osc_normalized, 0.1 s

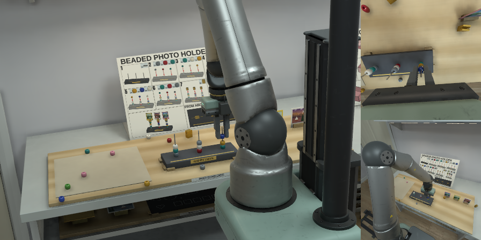R 19 -383 84, 0 0 -100, -100 -3 0, 15. Base. Camera 416 990 682, -18 -92 -36, -97 22 -6

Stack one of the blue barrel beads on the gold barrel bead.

[0.000, 0.000, -0.016, 0.000, 0.000, 0.000, 0.81, 0.000, 0.000, 0.000]
